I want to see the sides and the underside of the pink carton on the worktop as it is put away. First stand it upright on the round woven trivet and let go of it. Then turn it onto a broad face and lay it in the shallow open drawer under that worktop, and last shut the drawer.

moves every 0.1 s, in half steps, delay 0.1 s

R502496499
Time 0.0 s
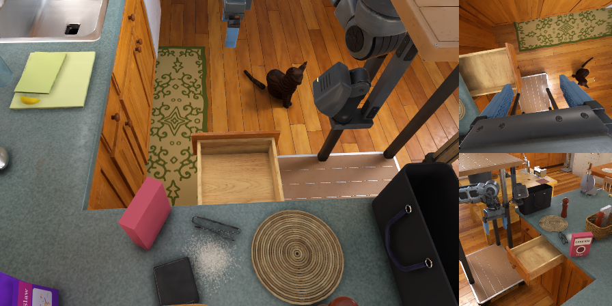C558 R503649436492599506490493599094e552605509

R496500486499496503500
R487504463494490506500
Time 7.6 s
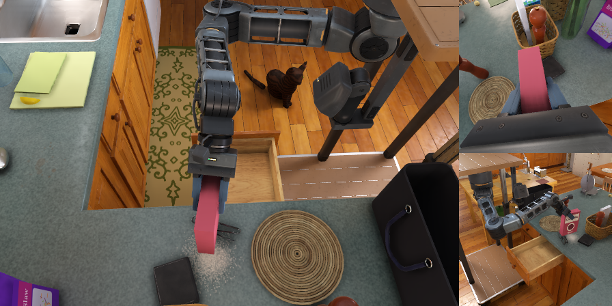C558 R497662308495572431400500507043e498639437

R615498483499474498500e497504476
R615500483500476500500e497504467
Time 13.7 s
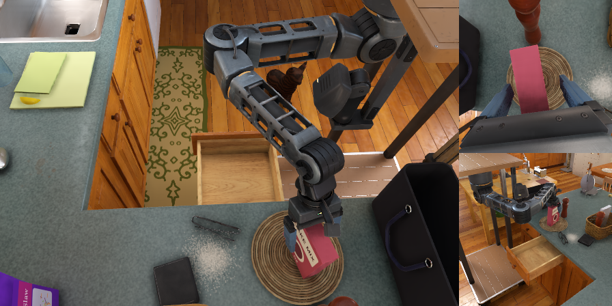C558 R553681299513593465406500465094e500629398

R503496501500500500460
R503496501500500500460
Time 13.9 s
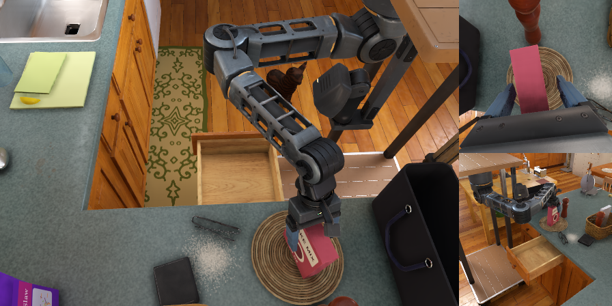C558 R553681299513593465406500465078e500629398

R504496502500500500460
R502496503500500500460
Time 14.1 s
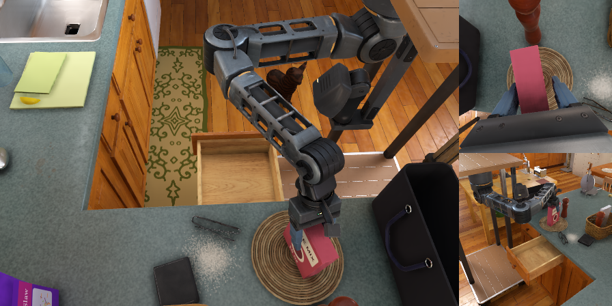C558 R553681299513593465406501465056e501629398

R501496502498500501460
R501498502498500501460
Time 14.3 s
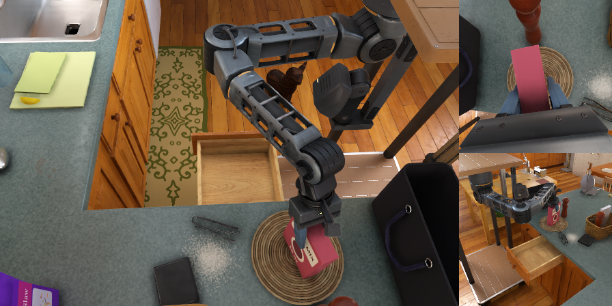C558 R553681299514593465406501465044e500629398

R501498502500500500490
R501498502500500500490
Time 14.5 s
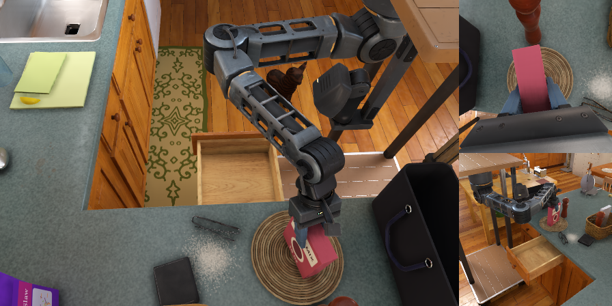C558 R553681299513593465406500465043e500629398

R503498501500500500490
hold
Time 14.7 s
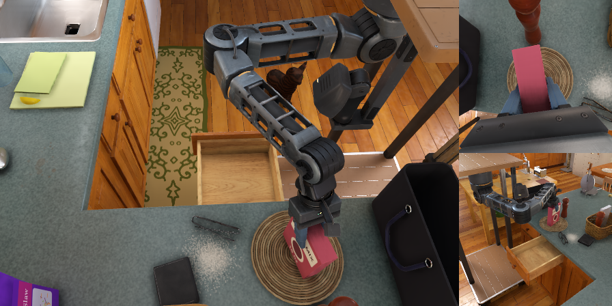C558 R553681299513593465406501465043e500629398

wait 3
R501472502e502482499
R501446506499502498500e499468510
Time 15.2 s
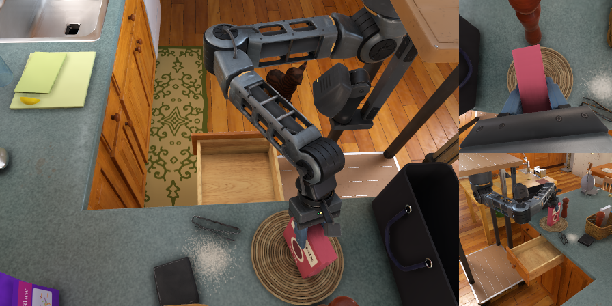C558 R553681299513593465406500465043e501629398

R494430522497508495500e495468531
R484432540495516491500e491480555
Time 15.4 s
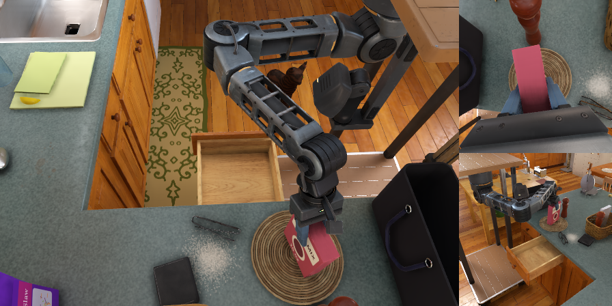C558 R552674300514593465406502467043e500624400

R474456558492522486500e486502583
R470488567493528484500e485522600
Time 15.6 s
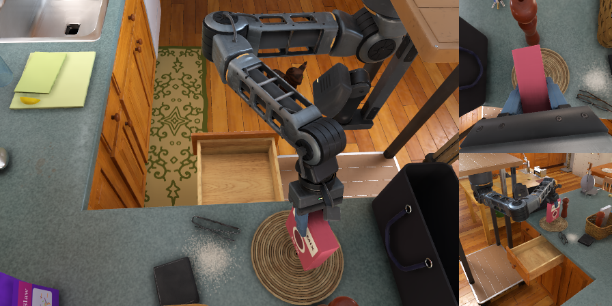C558 R550667305515591462404505474043e499624409

R466504572491530482500e491538606
R466506572491528482500e497542611
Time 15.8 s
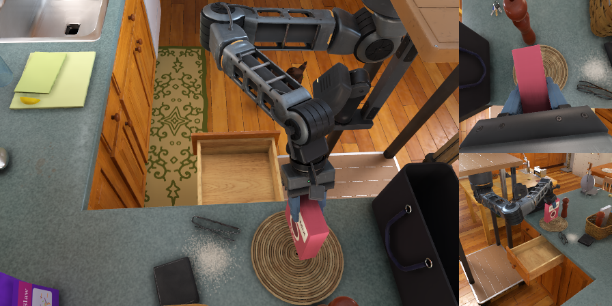C558 R547667311516589458402509482043e498626415

R466506569493528481500e503542607
R466504569493530481500
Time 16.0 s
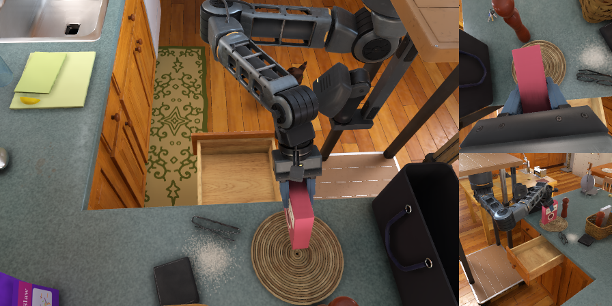C558 R542669320518586452402518495043e498633433

R466504572491530482500
R466506572491530482500e528544614
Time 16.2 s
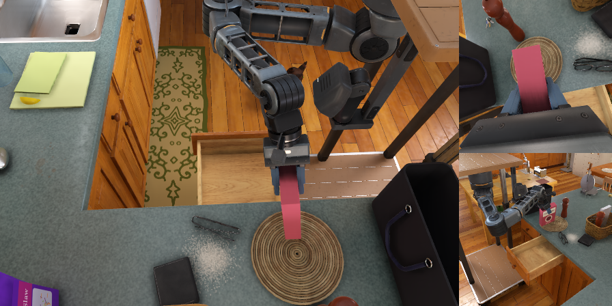C558 R538669328518583448403525506043e500638445

R466506572493528481500e535542610
R466506569494528482500e540544599
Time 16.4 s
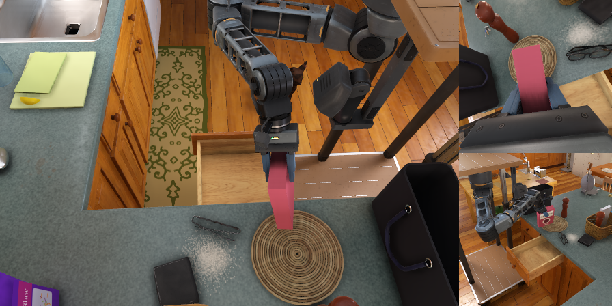C558 R535670334518581444406530513043e501640452

R465506570491530482500e550544600
R465504570491530482500
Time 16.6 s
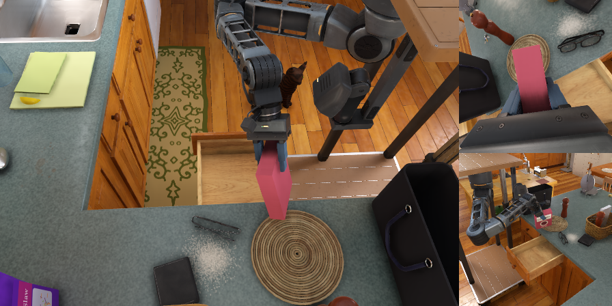C558 R531671342517578440410537523043e506645463

R465504570491528482500
R466506572491528482500
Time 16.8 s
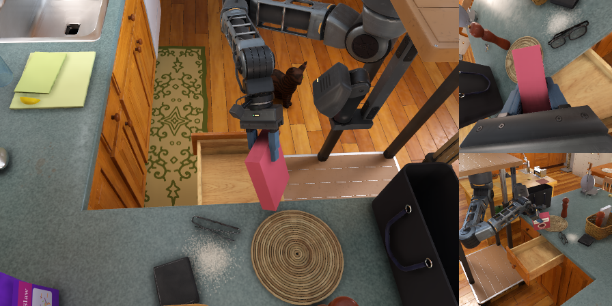C558 R526672351515574435418546534043e516653479

R466506569491530482500e572540578
R464508568493530481500e573536573
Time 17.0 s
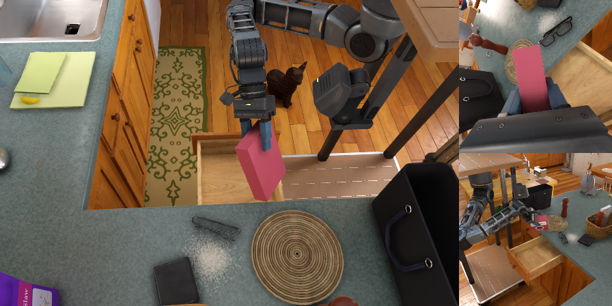C558 R523673357514572432423551539043e520656483

R463520564493530481500e574544558
R464534554491528482500e572554543
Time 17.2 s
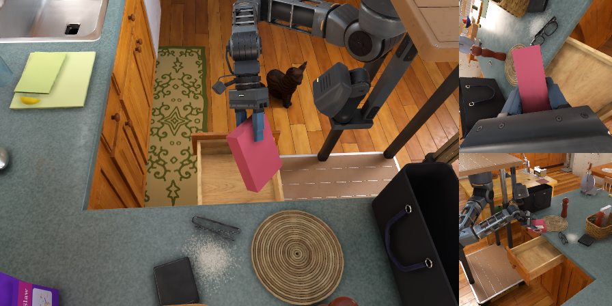C558 R518675365510569428432558546043e528660491

R466554541491528482500e569558534
R467572531491530482500
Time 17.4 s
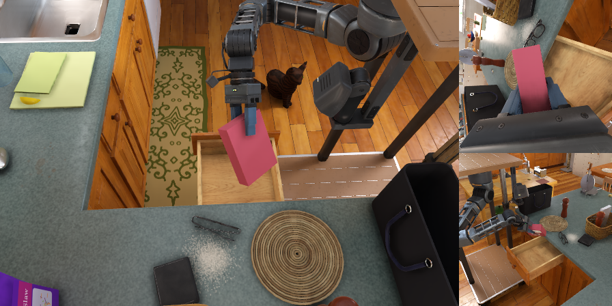C558 R514679370507566425442564551043e536665496

R471584517493528484500
R475588508494522485500
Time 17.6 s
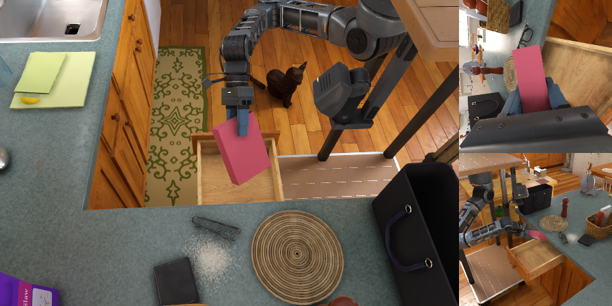C558 R510687374503563423453569555043e543673499

R479584503495520487500e542558492
R483574503496518489500e537546492
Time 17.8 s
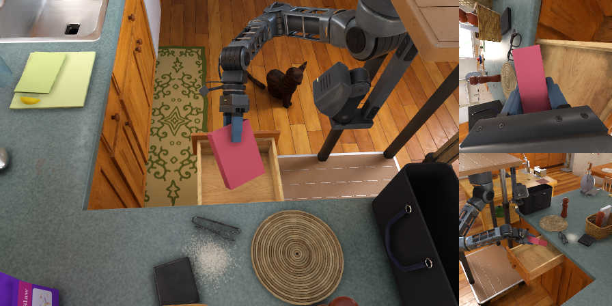C558 R507697375499561421462573557043e549681498

R488554503497514490500e528536493
R491536501497508495500e519524493
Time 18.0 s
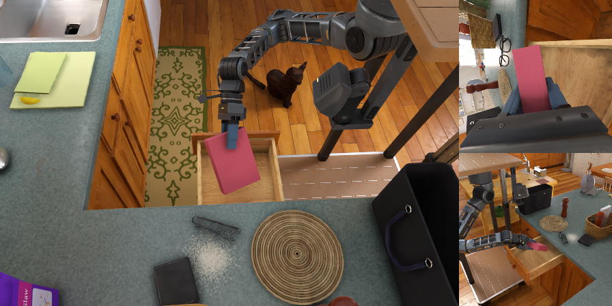C558 R505706375496560420469575558043e553686497

R497516502498504497500
hold
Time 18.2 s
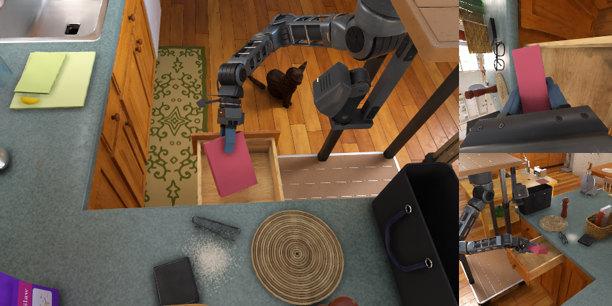C558 R504711375495560420473576559043e555689496

hold
hold
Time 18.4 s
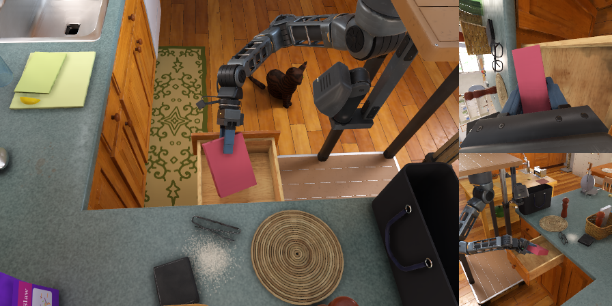C558 R503712375495560420474577559043e556689496

R502496499
R504498495
R509506480
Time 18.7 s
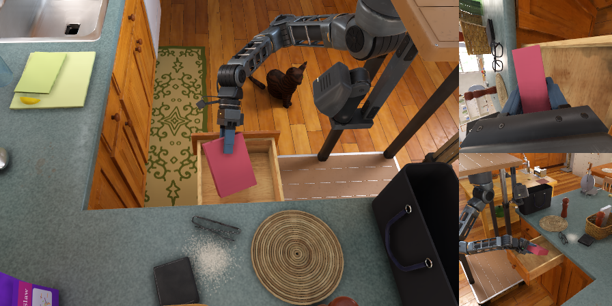C558 R503712375495560420474576559043e556689496

R515516463497500502500
R525528443
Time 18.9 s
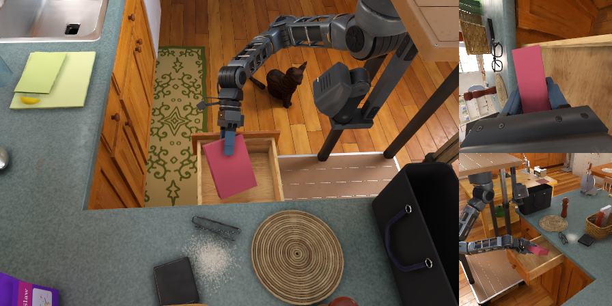C558 R504713373495560420474576559043e555690495

R529536432
R531540428497500499500
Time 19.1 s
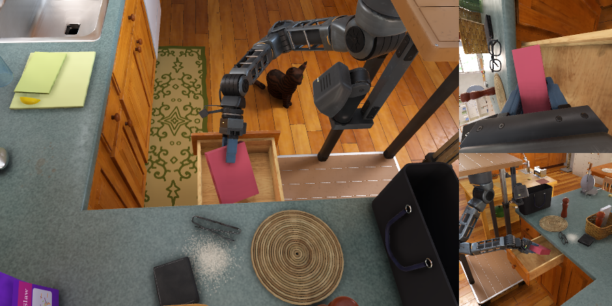C558 R506716367494559419473577558043e555694492

R529540432
R525538443498500501500
